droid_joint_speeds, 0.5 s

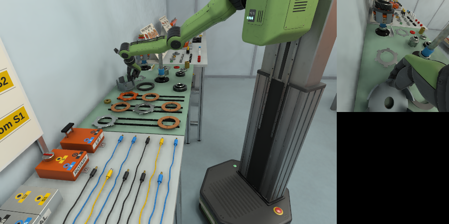R joints 39 38 36 -84 132, 476 -627 844, 33 -16 -93, -86 -46 -22, 0, tips 13 40 124, 22 51 124, 10 55 126, -10 42 57. Torso joints 752. Base. Camera 692 587 1303, -31 -80 -51, -92 38 -4

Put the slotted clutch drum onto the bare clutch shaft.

[-0.18, -0.20, 0.71, -0.62, 0.01, 1.00, 0.003, -0.001, 0.000, 0.001, 0.004, 0.001, 0.000, -0.004, -0.003, 0.000, 0.002, -0.002, 0.000, 0.000, 0.000, 0.000]
